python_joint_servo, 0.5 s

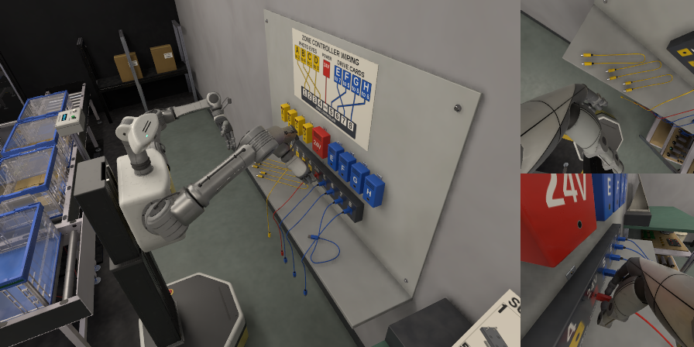R joints 114 14 -121 64 -87 78 -10, 732 -2 924, 56 7 -83, 0 -100 -9, 4, tips 17 35 122, 19 64 124, 7 47 80, -11 44 71. L joints 10 86 -5 92 -61 89 -109, 463 408 990, -24 -89 -38, -37 -28 89, 104, tips 9 10 133, 25 -112 135, 6 -113 135, -11 -113 131. Torso joints 633. Base. Camera 160 -1030 1856, 24 76 -60, 93 -37 -10
right.servo_j([1.994, 0.250, -2.104, 1.113, -1.514, 1.355, -0.166])
right.gripper.move(0.004)
right.move_thumb(0.017, 0.035, 0.122)
right.move_index(0.019, 0.064, 0.124)
right.move_middle(0.007, 0.047, 0.080)
right.move_ring(-0.011, 0.044, 0.071)
left.servo_j([0.179, 1.505, -0.088, 1.611, -1.059, 1.549, -1.898])
left.gripper.move(0.104)
left.move_thumb(0.009, 0.010, 0.133)
left.move_index(0.025, -0.112, 0.135)
left.move_middle(0.006, -0.113, 0.135)
left.move_ring(-0.011, -0.113, 0.131)
torso.move(0.633)
base.move(0.000, 0.000, 0.000)

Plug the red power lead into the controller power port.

right.servo_j([1.994, 0.250, -2.104, 1.114, -1.514, 1.355, -0.165])
right.gripper.move(0.000)
right.move_thumb(0.019, 0.057, 0.114)
right.move_index(0.023, 0.044, 0.113)
right.move_middle(0.007, 0.047, 0.077)
right.move_ring(-0.011, 0.044, 0.068)
left.move_middle(0.007, -0.113, 0.135)
base.move(0.000, 0.000, -0.001)
